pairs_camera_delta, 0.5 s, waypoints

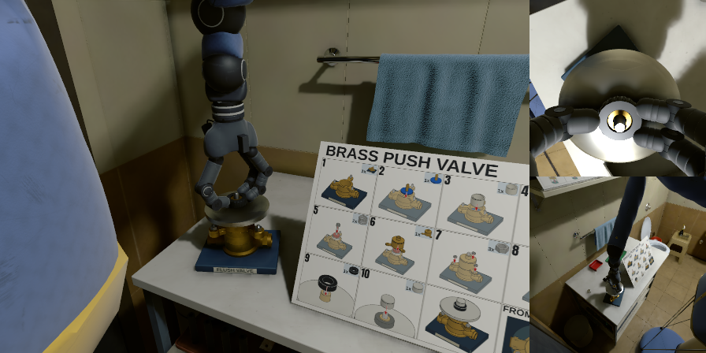R -60 52 716, 4 91 41, 76 -30 57, 33, tips 0 -29 159, 15 27 160, -15 27 160. Camera 1276, -4 -91 -42

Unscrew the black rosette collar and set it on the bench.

position x=+1 y=-2 z=-1 rotation rx=-0.4 ry=-7.8 rz=-3.5 grip=+9 thumb thumb_x=+0 thumb_y=-5 thumb_z=+1 index index_x=+0 index_y=+5 index_z=+1 middle middle_x=+0 middle_y=+5 middle_z=+0
